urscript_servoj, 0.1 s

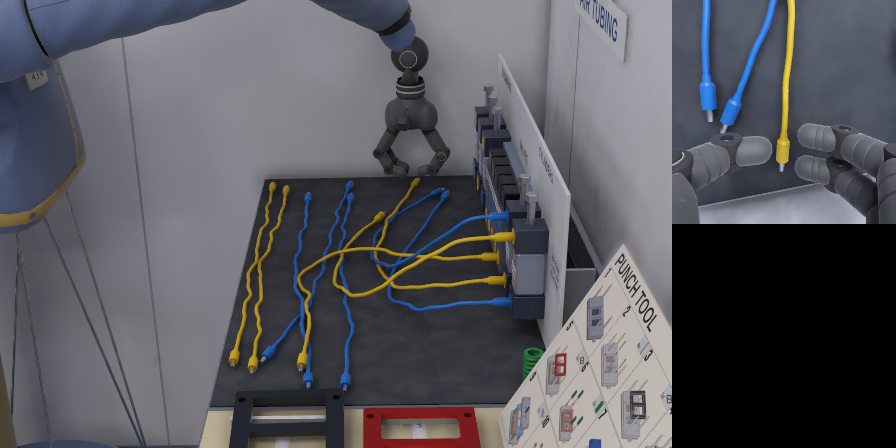R joints 106 -11 -124 69 -58 26 11, 830 260 35, 2 3 -100, -96 30 -1, 20, tips 0 -22 158, 15 21 160, -15 21 160. Torso joints 648. Base. Camera 774 -1792 821, -5 91 -40, 100 4 -3
servoj([1.8441, -0.1922, -2.1585, 1.2059, -1.0089, 0.4477, 0.1902])
rq_move(221)
set_thumb([0.000, -0.022, 0.158])
set_index([0.015, 0.021, 0.160])
set_middle([-0.015, 0.021, 0.160])
set_torso([0.648])
set_base([0.000, 0.000, 0.0000])

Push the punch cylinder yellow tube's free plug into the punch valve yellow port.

servoj([1.8283, -0.1932, -2.1636, 1.2021, -1.0032, 0.4360, 0.1889])
